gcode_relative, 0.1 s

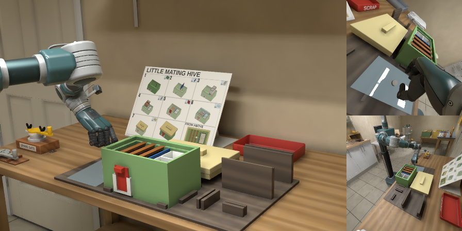R 574 -143 84, 6 -1 -100, -1 -100 1, 19, tips 16 22 106, 17 70 107, 6 43 74, -10 40 66, -21 39 59. Base. Camera -405 -1173 553, 77 59 -25, 60 -80 -4

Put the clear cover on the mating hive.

G91 G1 X0.2 Y-0.1 Z-9.8 A0.0 B0.0 C0.0 S19.4
